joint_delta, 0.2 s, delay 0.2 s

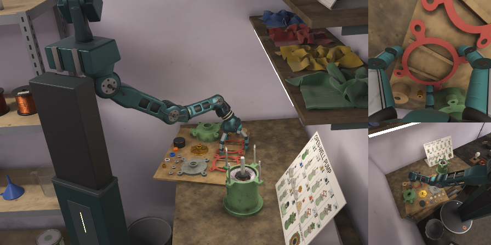R joints 26 44 44 -33 -65 -121, 564 -301 26, 0 0 -100, -22 97 0, 127, tips 0 -70 153, 63 37 153, -63 37 153. Torso joints 725. Base. Camera -928 -946 1041, 75 46 -47, 48 -87 -8

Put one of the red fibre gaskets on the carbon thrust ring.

R499501492497505505477t500509501i485491502m514491502 B500500500
